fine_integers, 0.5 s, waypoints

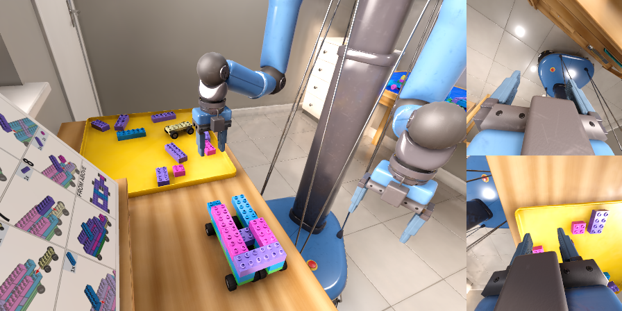R 386 -173 89, 0 0 -100, 96 -29 0, 52. L 296 261 94, 0 0 -100, 0 -100 0, 94. Base. Camera 773 262 472, -61 -55 -57, -70 71 7
38610,-17297,8940,-25257,-18641,-72,5240,29557,26099,9391,-31401,-18,-32,9400,0,0,0

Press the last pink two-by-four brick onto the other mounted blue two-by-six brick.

31769,-27026,5856,-24858,-19225,-42,5240,29565,26113,9372,-31396,-17,-31,9400,10,14,2
